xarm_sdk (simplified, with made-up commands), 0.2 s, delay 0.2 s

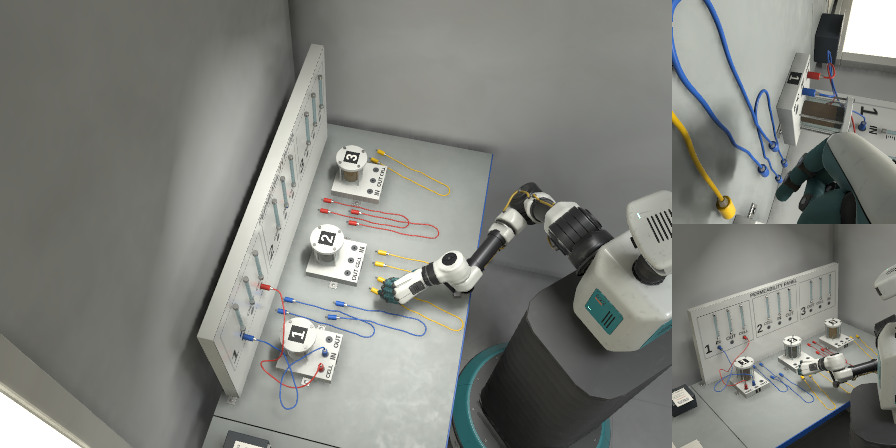R 379 -439 67, 35 -74 -57, 90 43 0, 12, tips 15 27 124, 15 66 125, 6 43 74, -10 40 66, -22 39 60. Base. Camera 909 232 1762, -26 -47 -85, -86 50 -1
arm.set_servo_cartesian([379.1, -439.1, 67.4, -179.8, 55.0, 115.4])
arm.set_gripper_position(110)
arm.move_thumb(15.1, 27.3, 124.5)
arm.move_index(15.4, 65.9, 125.4)
arm.move_middle(6.0, 43.4, 74.3)
arm.move_ring(-10.1, 40.0, 66.0)
arm.move_little(-21.7, 38.9, 59.8)
base.move(0.0, 0.0, 0.0)

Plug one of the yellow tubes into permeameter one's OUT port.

arm.set_servo_cartesian([383.7, -450.0, 45.1, -179.8, 55.0, 115.4])
arm.set_gripper_position(106)
arm.move_thumb(15.4, 27.7, 123.8)
arm.move_index(15.6, 66.3, 125.0)
arm.move_middle(5.9, 43.4, 74.4)
arm.move_ring(-10.4, 40.1, 65.6)
arm.move_little(-21.5, 38.9, 59.9)
base.move(0.1, 0.0, 0.0)
